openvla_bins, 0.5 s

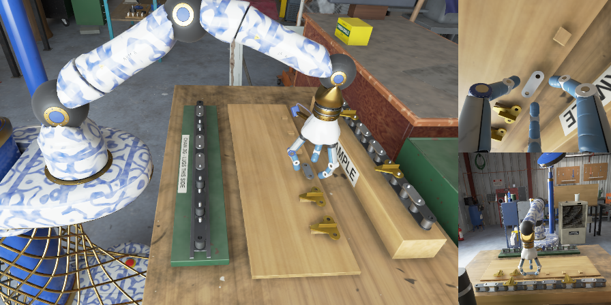R 211 33 794, -5 79 61, 100 0 8, 55, tips 0 -36 147, 31 18 146, -31 18 146. Base. Camera 533, 5 -80 -60

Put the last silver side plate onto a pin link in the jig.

128 136 134 128 128 128 27 128 139 128 120 123 128 136 123 128 128 128 128
